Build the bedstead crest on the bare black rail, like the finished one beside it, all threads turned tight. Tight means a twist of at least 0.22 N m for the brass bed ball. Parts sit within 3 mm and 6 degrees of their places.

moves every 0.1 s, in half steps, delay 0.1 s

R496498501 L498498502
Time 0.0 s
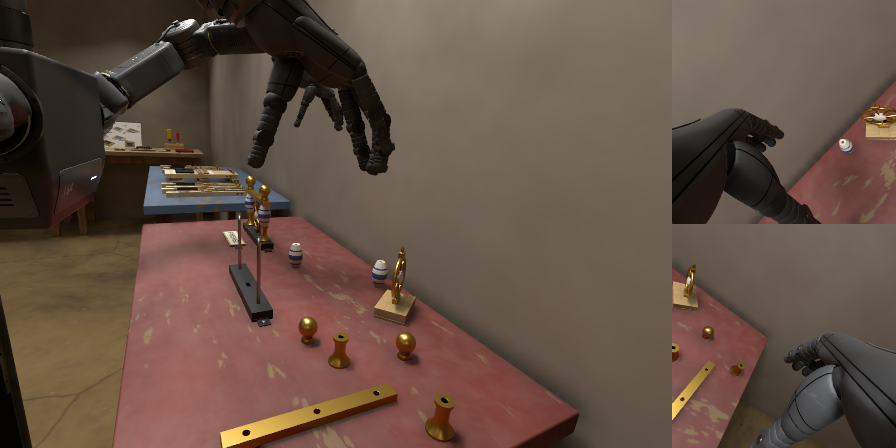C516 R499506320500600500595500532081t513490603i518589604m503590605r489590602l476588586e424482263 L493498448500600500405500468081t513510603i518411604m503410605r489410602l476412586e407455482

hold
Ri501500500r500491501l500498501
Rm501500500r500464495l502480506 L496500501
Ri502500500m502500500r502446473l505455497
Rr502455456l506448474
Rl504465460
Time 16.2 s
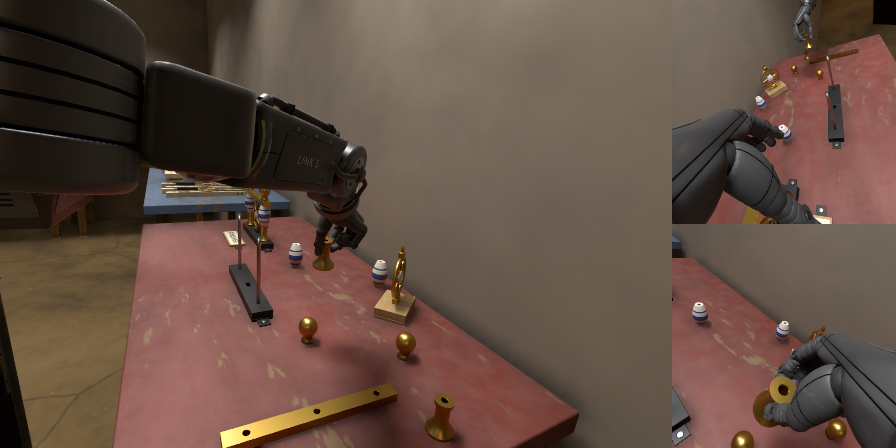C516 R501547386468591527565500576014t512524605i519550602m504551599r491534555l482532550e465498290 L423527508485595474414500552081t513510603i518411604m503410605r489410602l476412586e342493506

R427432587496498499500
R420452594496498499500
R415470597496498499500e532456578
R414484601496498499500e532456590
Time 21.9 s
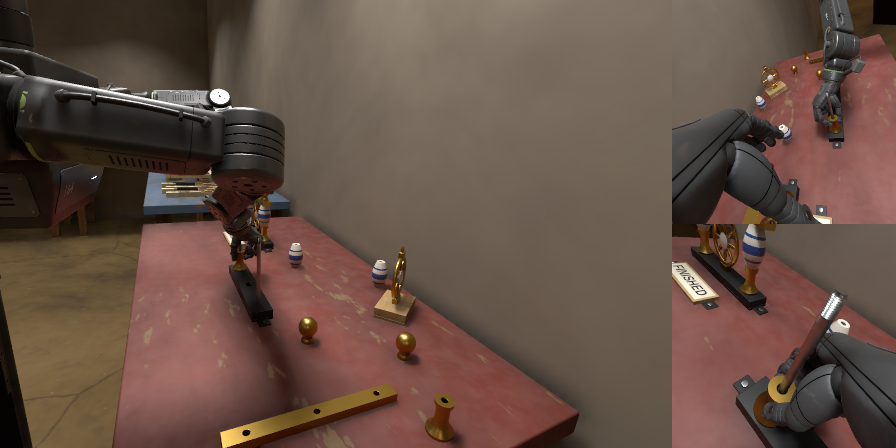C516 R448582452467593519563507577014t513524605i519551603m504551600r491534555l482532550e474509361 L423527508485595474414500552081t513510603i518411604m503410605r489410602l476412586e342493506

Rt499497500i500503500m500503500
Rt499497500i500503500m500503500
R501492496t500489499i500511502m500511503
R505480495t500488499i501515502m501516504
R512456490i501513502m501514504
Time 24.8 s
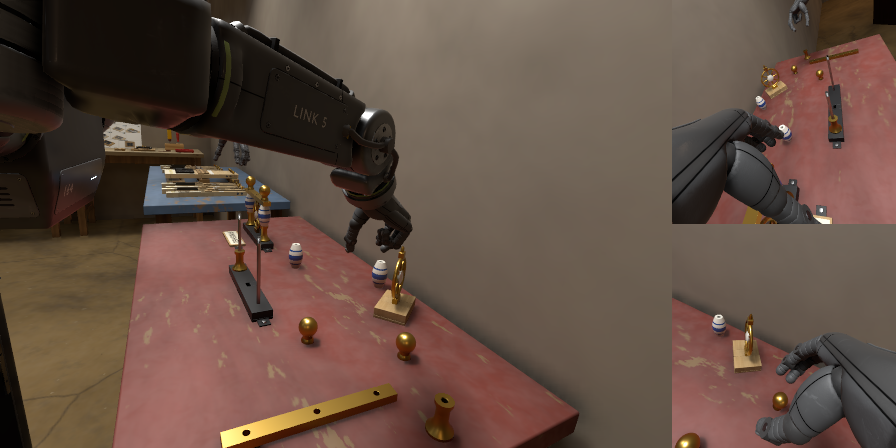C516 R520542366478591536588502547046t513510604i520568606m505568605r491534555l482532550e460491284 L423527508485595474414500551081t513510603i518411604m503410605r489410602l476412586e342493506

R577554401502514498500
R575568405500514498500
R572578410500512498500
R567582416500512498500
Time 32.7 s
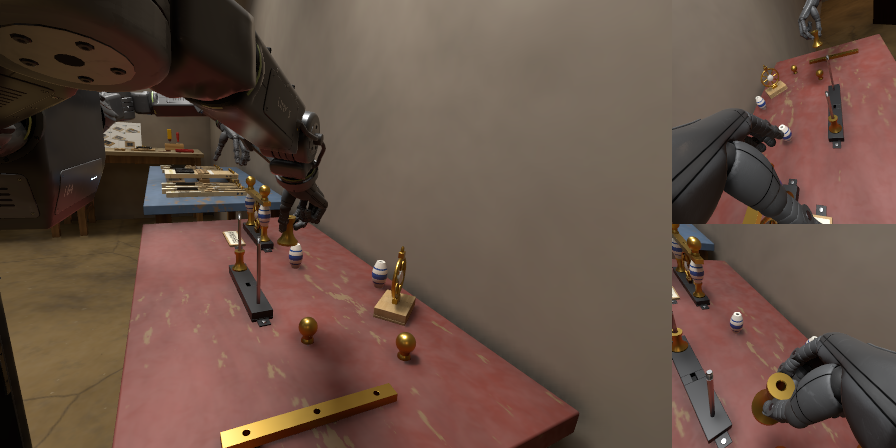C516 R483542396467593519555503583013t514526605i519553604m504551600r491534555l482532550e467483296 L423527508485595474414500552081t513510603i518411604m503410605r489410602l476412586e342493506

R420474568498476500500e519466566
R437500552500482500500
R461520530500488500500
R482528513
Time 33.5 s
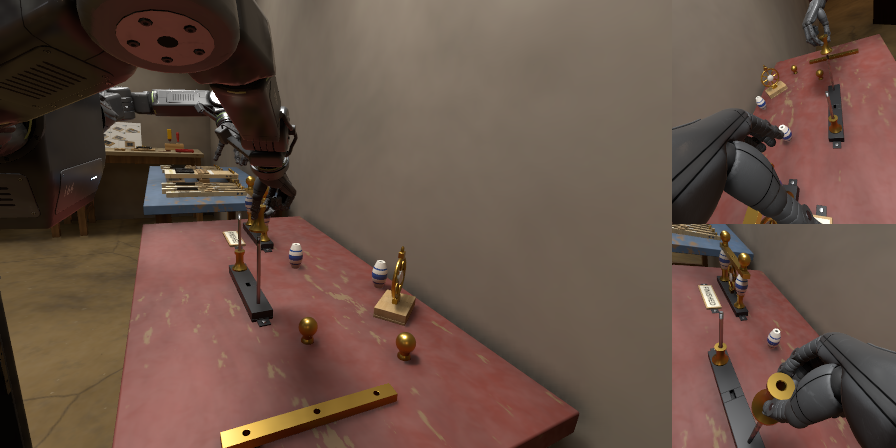C516 R469542409465593512542504590013t514526605i519553604m504551600r491534555l482532550e472478310 L423527508485595474414500552081t513510603i518411604m503410605r489410602l476412586e342493506

hold
hold
hold
R499500496
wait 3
R501504496
R501510496
R501514496
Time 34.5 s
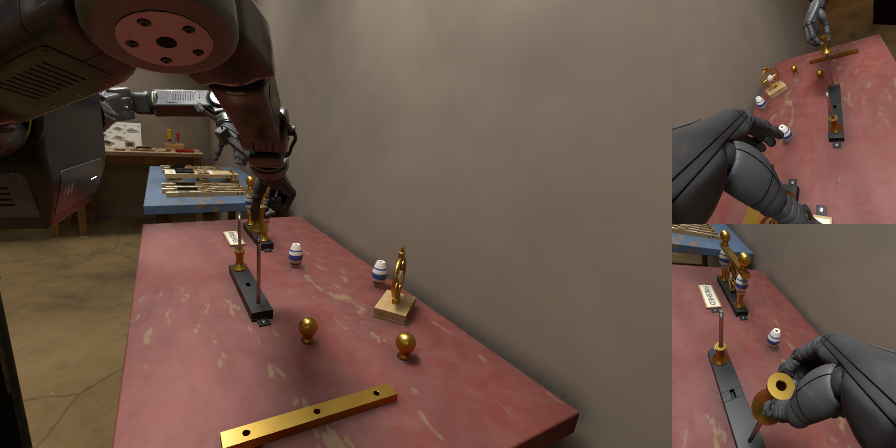C516 R469542408465593512543504590013t514526605i519553604m504551600r491534555l482532550e472478310 L423527508485595474414500552081t513510603i518411604m503410605r489410602l476412586e342493506

R499512496
R498512498
R498510498
R498510498
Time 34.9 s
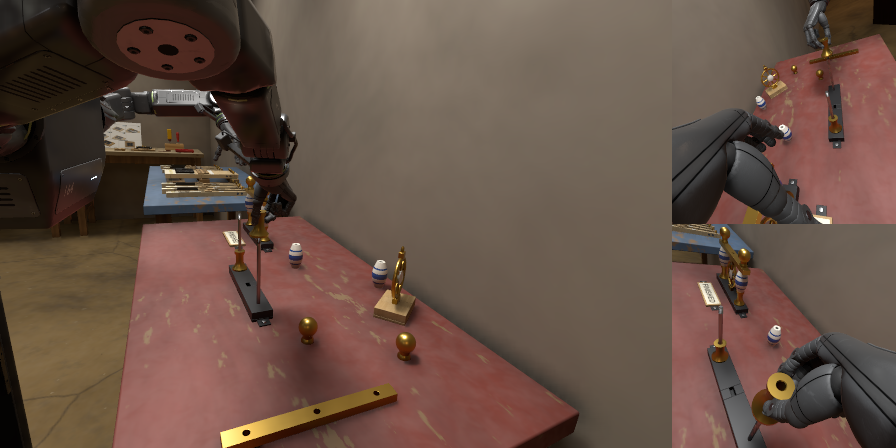C516 R469545408465593512543504590013t514526605i519553604m504551600r491534555l482532550e472479310 L423527508485595474414500552081t513510603i518411604m503410605r489410602l476412586e342493506

R498508498
hold
hold
hold
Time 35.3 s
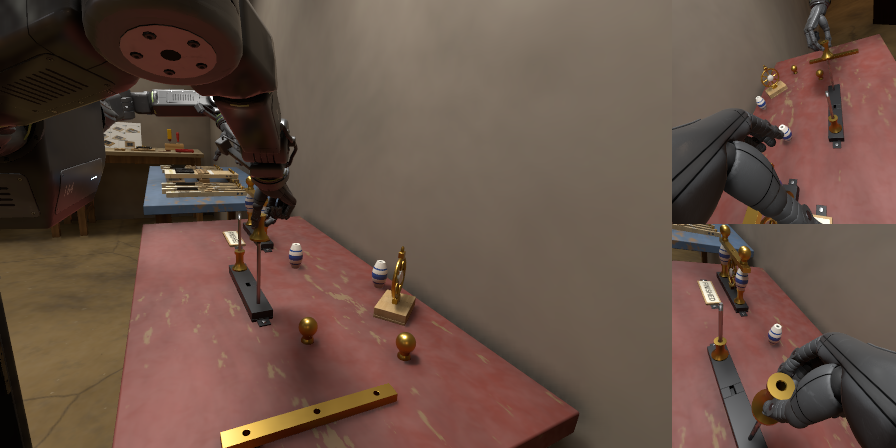C516 R469546408465593513542504590013t514526605i519553604m504551600r491534555l482532550e473480311 L423527508485595474414500552081t513510603i518411604m503410605r489410602l476412586e342493506

R498510498
R496520497500500498500
R496534497e506506513
R496544497500500498500e508506515
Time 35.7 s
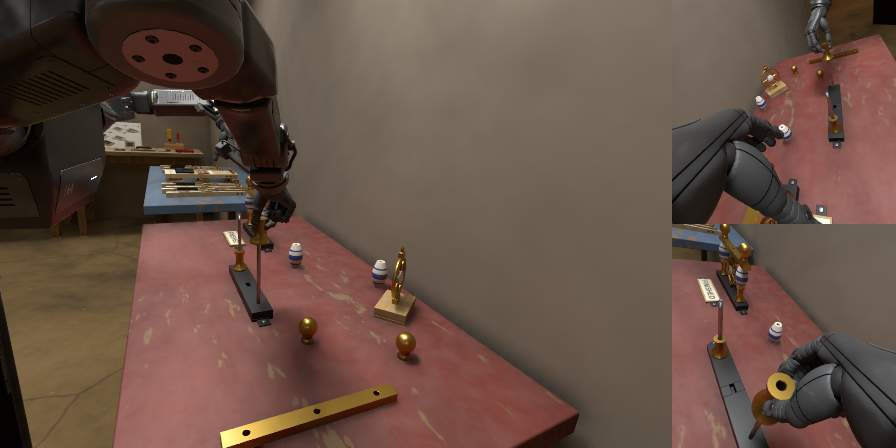C516 R469549408466593512543504590013t514526605i519553604m504551600r491534555l482532550e473480311 L423527508485595474414500552081t513510603i518411604m503410605r489410602l476412586e342493505

R498560498e513522522
R498572498e516546515
R498582498e517568507
R499586496
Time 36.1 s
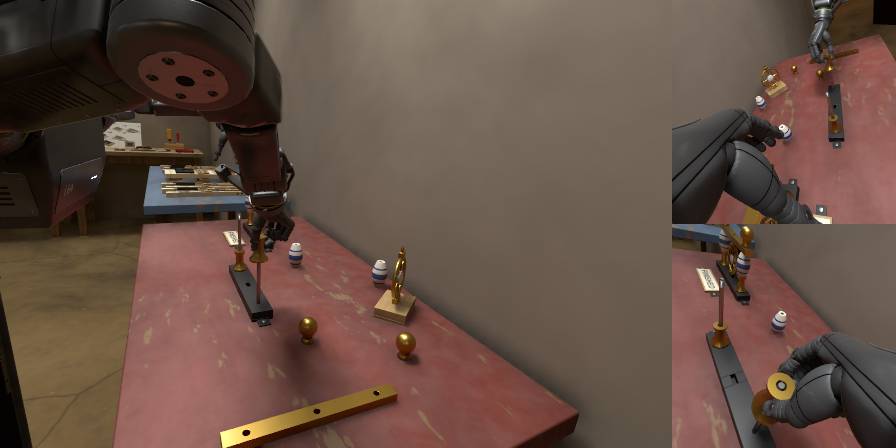C516 R469560408466593512542503590013t514526605i519553604m504551600r491534555l482532550e475484314 L423527508485595474414500551081t513510603i518411604m503410605r489410602l476412586e342493505

R499588496
R498586498
R498574498
R498558498
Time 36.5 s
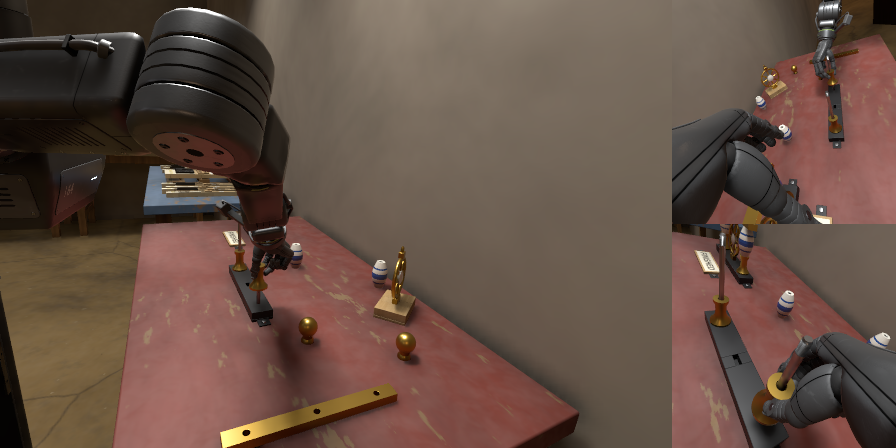C516 R469575408466593512542503590013t514526605i519553604m504551600r491534555l482532550e477496315 L423527508485595474414500552081t513510603i518411604m503410605r489410602l476412586e342493505

R499540496
R498528498
R498514498
hold
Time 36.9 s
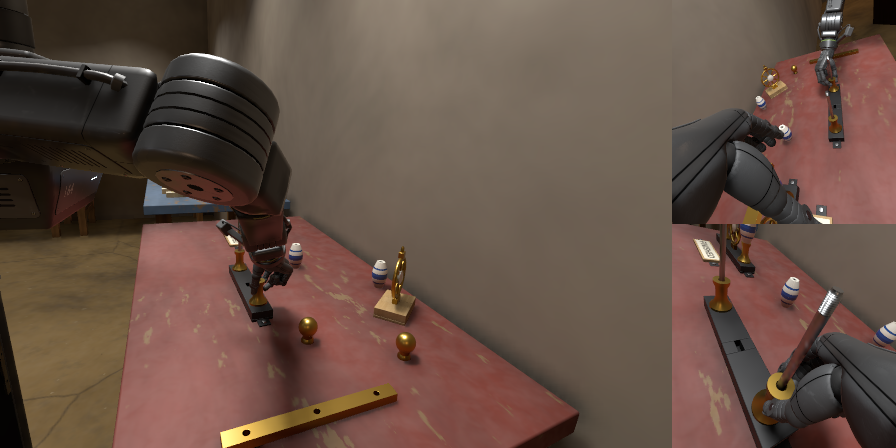C516 R469582408466593512543503590013t514526605i519553604m504551600r491534555l482532550e478503316 L423527508485595474414500552081t513510603i518411604m503410605r489410602l476412586e342493505

R498500498
hold
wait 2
Li501500500r500507501l500501501
Lm501500500r500532497l501517506
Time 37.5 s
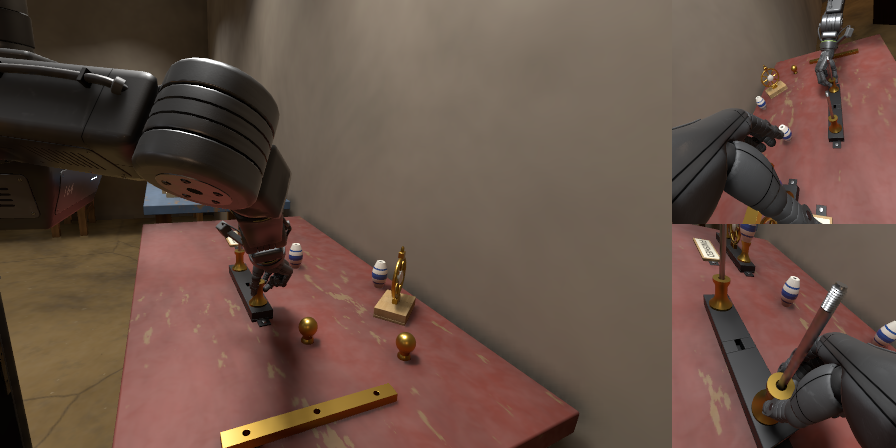C516 R469582408466593512543503590013t514526605i519553604m504551600r491534555l482532550e478504316 L423527508485595474414500552081t513510603i518411604m503410605r489410602l476412586e342493506

Li502500500m502500500r501553476l505544499
Lr502548460l506553476
Lr502526458l504537460
Lr501505474
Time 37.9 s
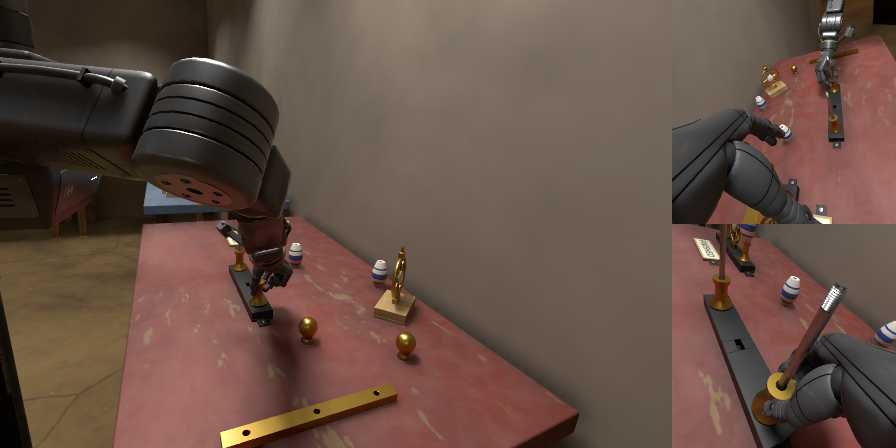C516 R469582408466593512543503590013t514526605i519553604m504551600r491534555l482532550e478504316 L423527508485595474414500552081t513510603i520411604m505411605r491465574l482463577e342493506

Lr500500492l500500484
Lr500499496l501499495
R498500498t499501499i500498499m500498499 L505498495500498500500t500495501i500508501m500506500r500500498
Rt500499500i500499500m500499500 L516498488498490502500t500489501i500514501m500511500
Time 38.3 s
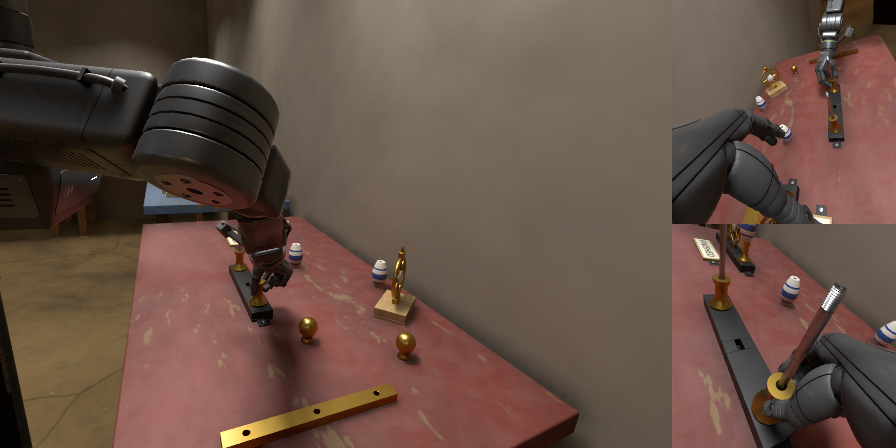C516 R469582408466593512543503590013t514526605i519553604m504551600r491534555l482532550e478504316 L423527508485595474414500551081t513511603i520411604m505411605r491466557l482467551e342493506

Ri500501500m500501500 L536498478495478503500t500489501m500512500
Rt500499500i500502500m500502500 L560498465493462503500t500494500i500504500m500506500
Rt500498500i500503500m500503500 L584498455491446503500t500495500i500502500m500505500
Rt500497500i500503501m500504501 L600500446489436502500t500495500i500503500m500502500l500500499
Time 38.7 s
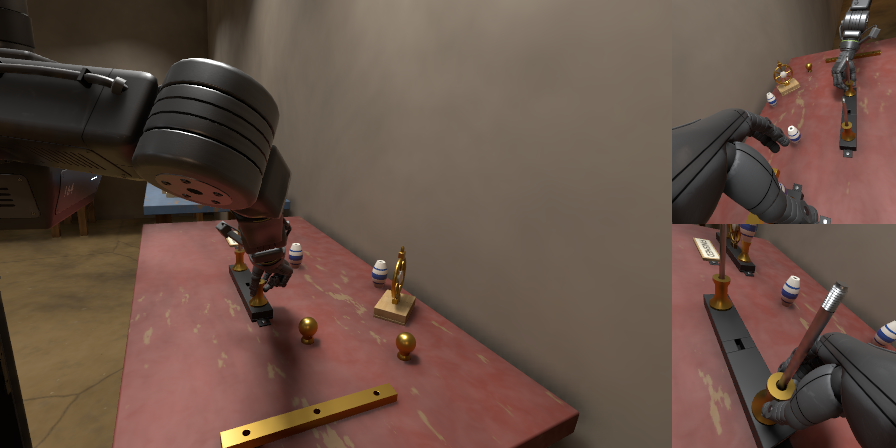C516 R469582408466593512543503590016t514524605i519554604m504552600r491534555l482532550e478504316 L430527504487594470408500538064t513500604i520424605m505422605r492466556l482467551e344495506

R500492498t500489499i500510501m500511503 L607500443488430502500t500485500i500509500m500507499r500500498l500500498
R505480497t499486499i500515501m501517504 L609500441486428500500t500496500i500501500m500502500r500500499l500501500
R509456493i501512501m501515504e498456498 L607508441486428498500t500502500i500498500
R515426492e494442485 L605524440487430496500r500500501l500500501
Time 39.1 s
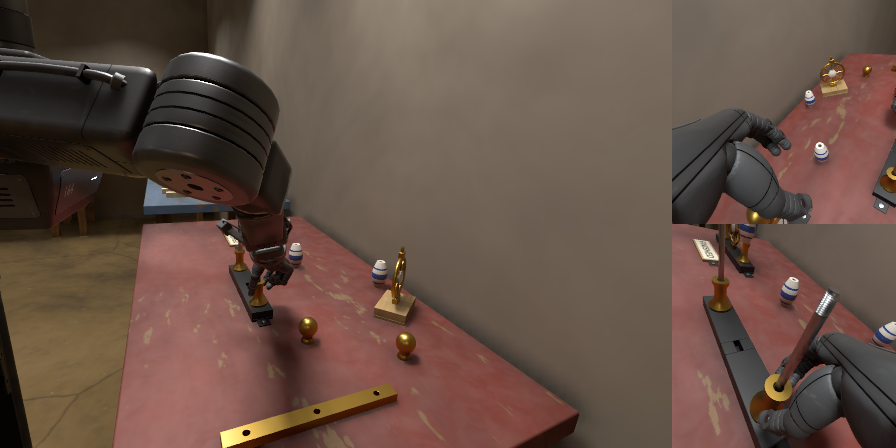C516 R469581408466593512543503590039t514514605i519566605m504565604r491534555l482532550e478503316 L449528495499592460400499499050t513490605i520429606m505427605r492466555l482467550e351501509

R516398490t499498500i501500500m500502501e489434478 L596548445489436494500t500504500m500499500
R511378492i500499500m500499500 L583576451491446494500
R505366495 L568600458493456495500
R499362496 L554618466495466495500
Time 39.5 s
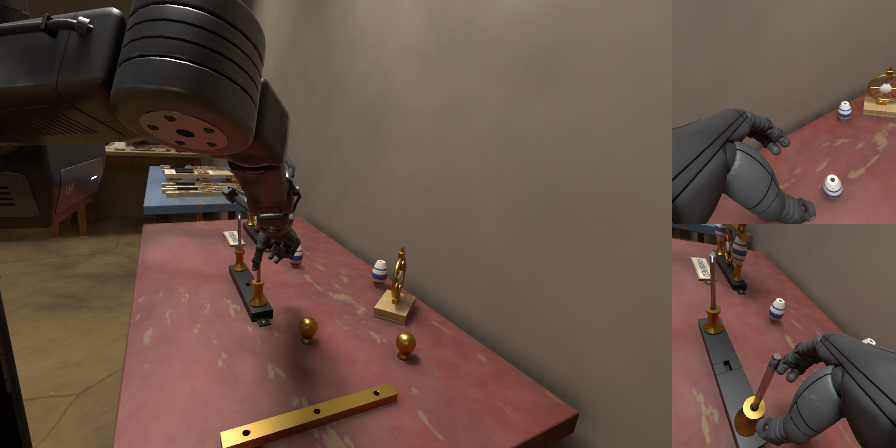C516 R473563407467593513543503590047t513510605i520569605m505569605r491534555l482532550e476492313 L465537486516589457407499464058t513496605i520425605m505426605r492466555l482467550e362511510

R497362491502500502500 L543624473497472495500
R497366479503502505500e471456455 L536624476497476495500
R500378453505504507500 L528614478498480498500
R501396423507506509500 L519598481498486498500
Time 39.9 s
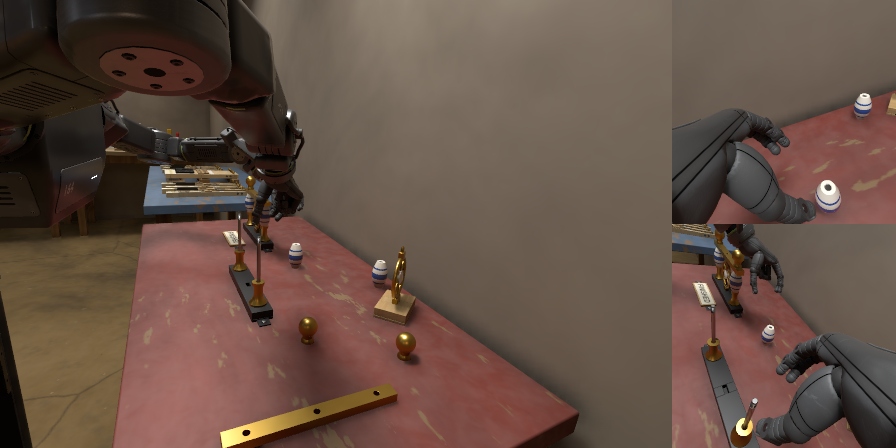C516 R473540405466593514544503590047t512510605i520568605m505569605r491534555l482532550e472483306 L474558482525587457414499449058t513496605i520425605m505425605r492466556l482467550e368522508

R501426395508506511500 L512578486
R502456375508506513500 L506558487
R504480365510508514500 L503540492502498500500
R505494359510508516500
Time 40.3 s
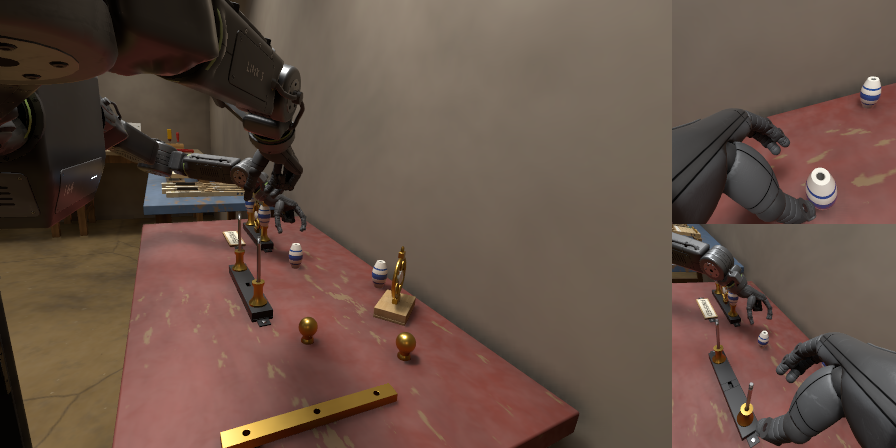C516 R473528388461590520547501588047t512510605i520568605m505569605r491534555l482532550e462484288 L476571480527587458416500445058t513496605i520425605m505425605r492466556l482467550e371530505

R504500367510508514500 L500508498
R503504381508508513500
R502504403506506511500
R502504427505506509500
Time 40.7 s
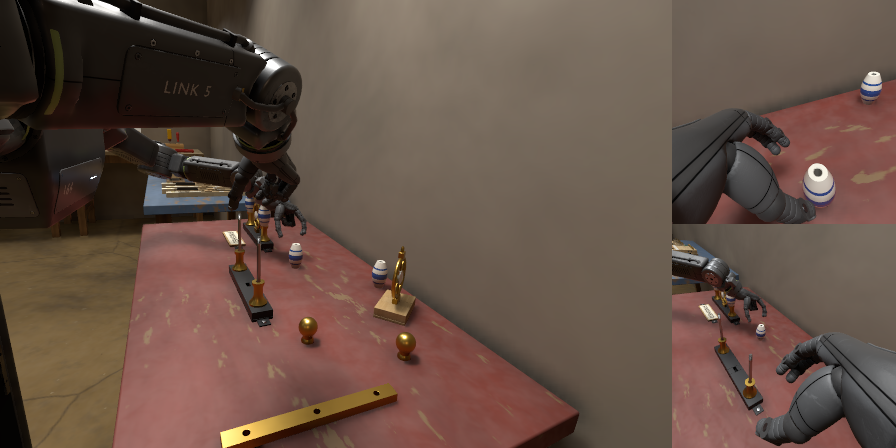C516 R474527366455585528551499586046t512510605i520568605m505569605r491534555l482532550e446495271 L477573479527587459417500445058t513496605i520425605m505425605r492466556l482467550e372532505

R502502454503504507500
hold
hold
hold
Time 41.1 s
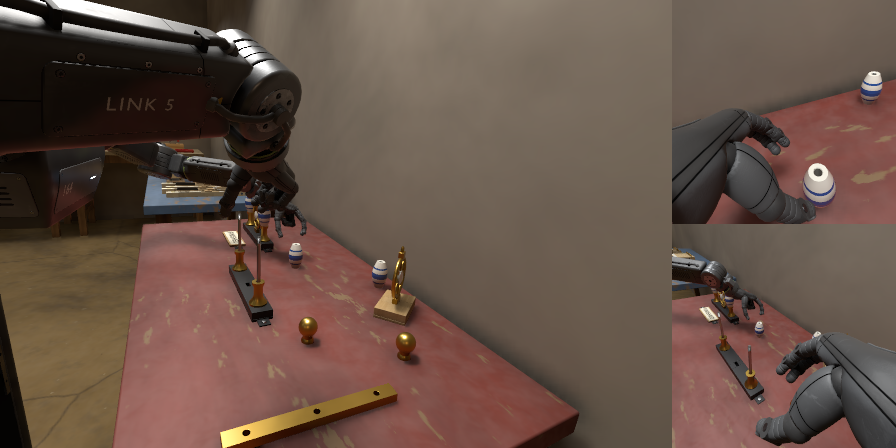C516 R474527359453583530553499585046t512510605i520568605m505569605r491534555l482532550e439499266 L477573479527587459417500445058t513496605i520425605m505425605r492466556l482467550e372532505

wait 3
L496498499
R496500501
hold
hold
L498498500
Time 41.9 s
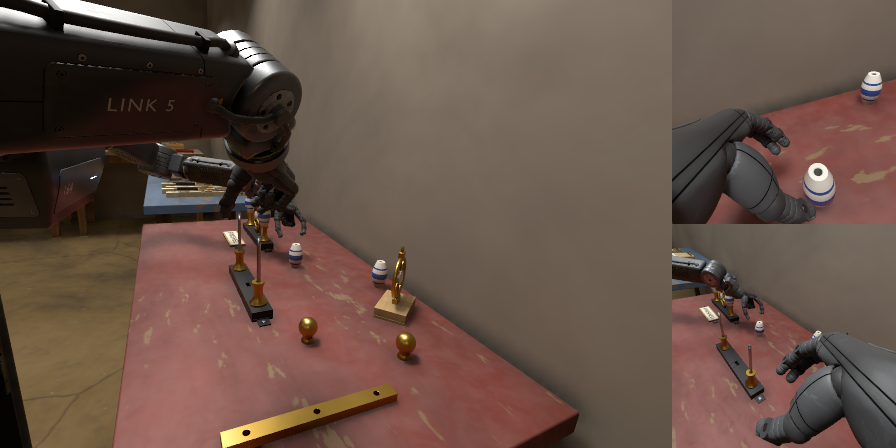C516 R474527359453583530553500585046t512510605i520568605m505569605r491534555l482532550e439499266 L476573479527587459417500445058t513496605i520425605m505425605r492466556l482467550e372532505

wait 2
L501508496
L503518492500498500500
L509532485
L511544480
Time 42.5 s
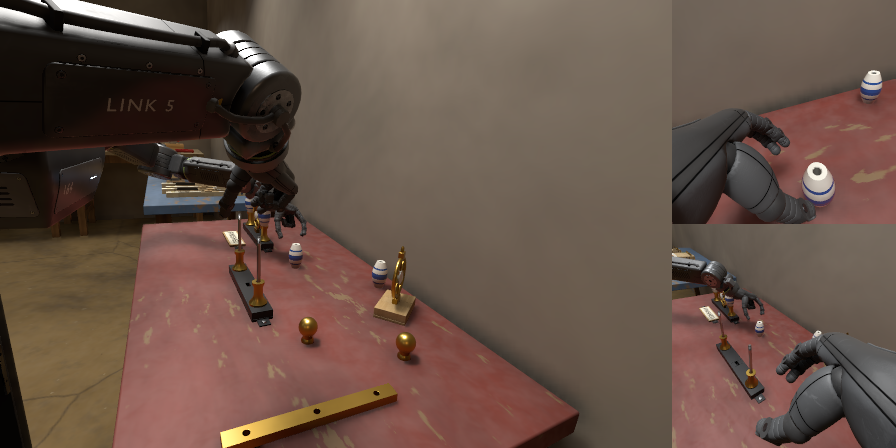C516 R474527359453583530553500585046t512510605i520568605m505569605r491534555l482532550e439499266 L477574479527587459417500444058t513496605i520425605m505425605r492466556l482467550e372532504

L514548478
L514548478
L511540480
L509532483
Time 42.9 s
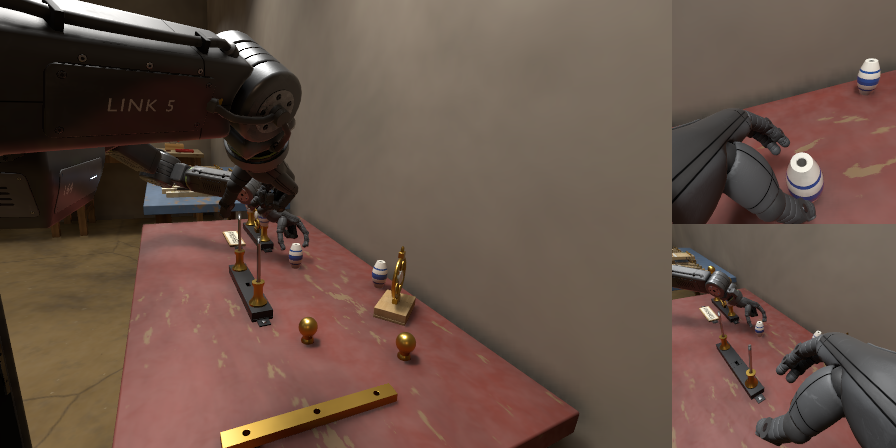C516 R474527359453583530553500585046t512510605i520568605m505569605r491534555l482532550e439499266 L479582475527587459417500444058t513496605i520425605m505425605r492466556l482467550e375538501

L504518490
L501508494
hold
hold
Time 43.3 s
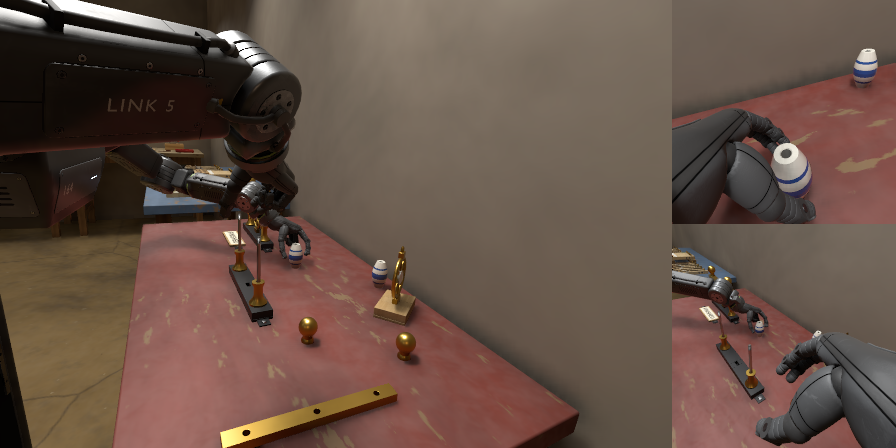C516 R474527359453583530553500585046t512510605i520568605m505569605r491534555l482532550e439499266 L481586473527587459417500444058t513496605i520425605m505425605r492466556l482467550e376541499

hold
Lt500489500i498506500m498505500
Li500503501m498503501
Li501506500m498506499
Li501506500m499506499
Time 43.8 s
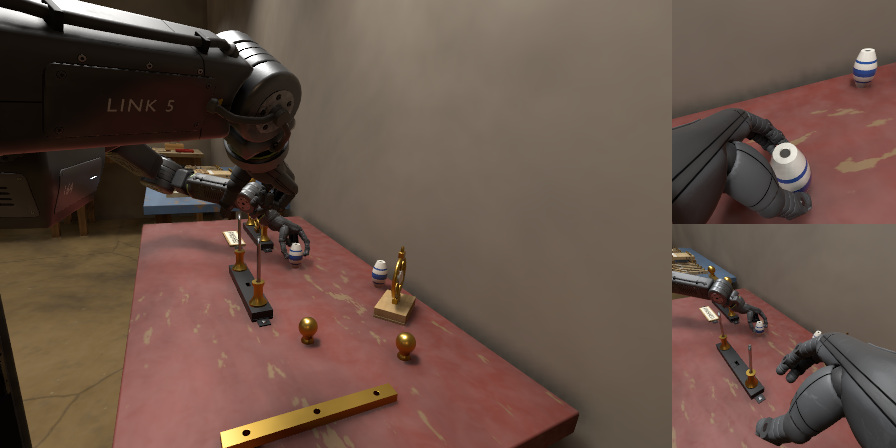C516 R474527359453583530553500585046t512510605i520568605m505569605r491534555l482532550e439499266 L481586473528587459417500444046t513487605i519429606m503429606r492466556l482467550e376541499

Lt500497500m500506499
Lt500497500i500506500m500506499
Lt499497499i500506499m500506498
Lt499499499i500506499m500506498
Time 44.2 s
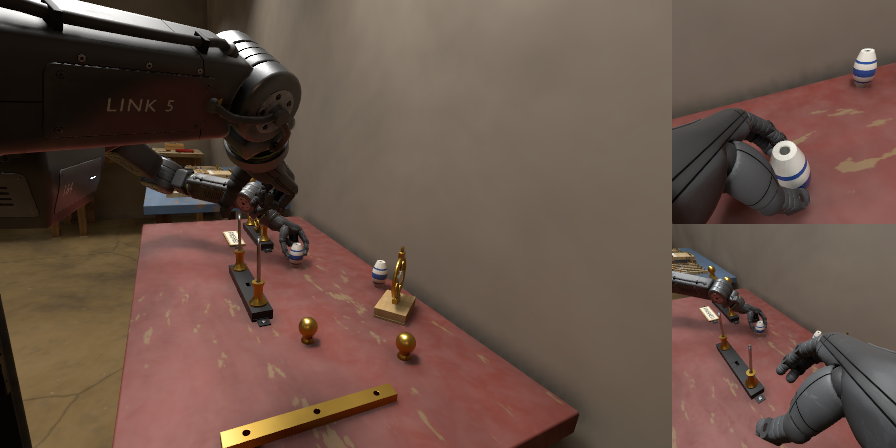C516 R474527359453583530553500585046t512510605i520568605m505569605r491534555l482532550e439499266 L481586473528587459417500444037t513485605i520436606m503436604r492466556l482467550e376541499

Lt498500499i499506499m500506498
Lt499498499i499506499m500506498
Lt500495500i499506499m500506498
Lt502492500i499506499
